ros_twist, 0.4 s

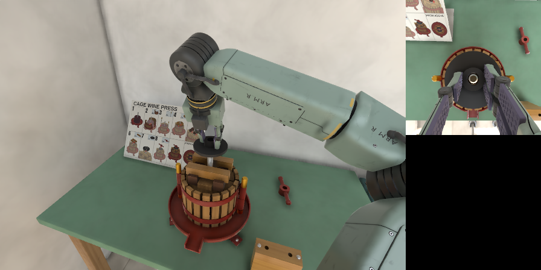R 685 144 338, 43 -1 -90, -1 -100 1, 33. Base. Camera 243 27 616, 82 26 -51, 30 -95 0

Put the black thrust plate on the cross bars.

twist: {linear: {x: 0.000, y: 0.000, z: -0.018}, angular: {x: 0.00, y: 0.00, z: 0.00}}
gripper: {position: 0.000}
cmd_vel: {linear: {x: 0.000, y: 0.000}, angular: {z: 0.000}}
